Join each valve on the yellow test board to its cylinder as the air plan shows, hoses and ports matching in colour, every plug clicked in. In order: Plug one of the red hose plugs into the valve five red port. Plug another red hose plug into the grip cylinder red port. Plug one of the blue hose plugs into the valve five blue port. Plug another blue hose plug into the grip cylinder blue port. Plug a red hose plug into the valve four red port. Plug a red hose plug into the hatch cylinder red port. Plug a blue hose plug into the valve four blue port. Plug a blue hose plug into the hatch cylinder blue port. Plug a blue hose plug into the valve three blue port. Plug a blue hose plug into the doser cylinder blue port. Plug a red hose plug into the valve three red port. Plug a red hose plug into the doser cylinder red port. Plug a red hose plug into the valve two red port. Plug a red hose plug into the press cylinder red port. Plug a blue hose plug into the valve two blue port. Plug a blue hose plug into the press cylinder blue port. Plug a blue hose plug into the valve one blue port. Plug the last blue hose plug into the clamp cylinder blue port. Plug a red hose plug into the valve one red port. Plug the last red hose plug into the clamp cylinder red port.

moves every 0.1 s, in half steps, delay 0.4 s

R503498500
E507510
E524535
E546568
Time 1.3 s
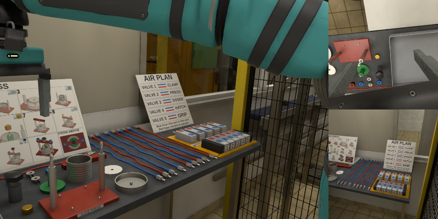C513 R432538368500600500437500422110

E567598
E579615
E578614
E565595
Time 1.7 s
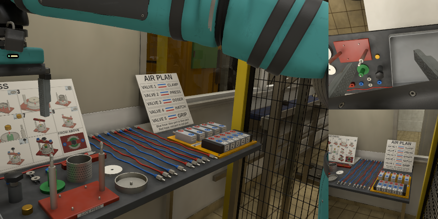C513 R432538368500600500437500422110

E542561
hold
hold
hold
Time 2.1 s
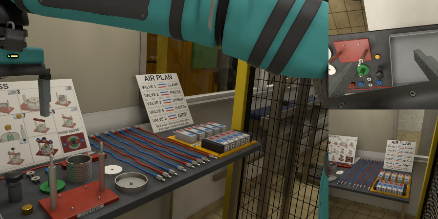C513 R432538368500600500437500422110

hold
hold
hold
R521500519500500500460
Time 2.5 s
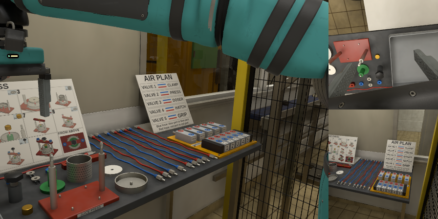C513 R432538368500600500437500422110

R541502541500500500460
R563502565500500500460
R573504575500500500460
R581506584500500500461
R584508589
R585508593
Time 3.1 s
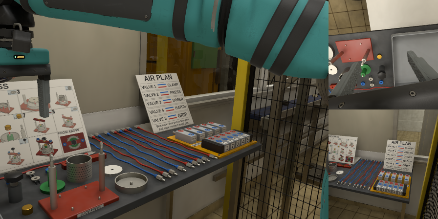C513 R437539373500600500437500422065

R587506592
R587506592
R587508592
R585508593
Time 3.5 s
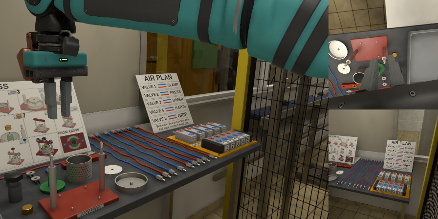C513 R451540389500600499437499422019

R585508593
R587508592
R587508592
R587506592
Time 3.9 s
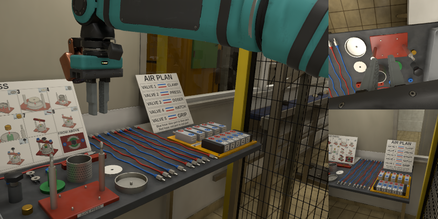C513 R467542406500600499437499422019

R585508593
R584512591
R584516591500500497500
R582526588497500493500
